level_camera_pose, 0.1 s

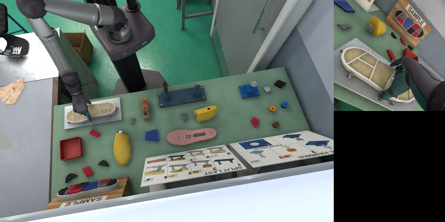R -499 1115 427, 0 100 0, 17 0 -99, 64, tips 15 -6 124, 15 101 125, 6 44 67, -9 41 59, -22 40 53. Base. Camera 1999, -5 93 35, 100 6 0
R375779357500600500517500401064t500500500i500500500m500500500r500500500l500500500 B500500500

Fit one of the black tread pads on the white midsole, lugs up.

R375777357500600500517500401064m500500506r500499504l500500502
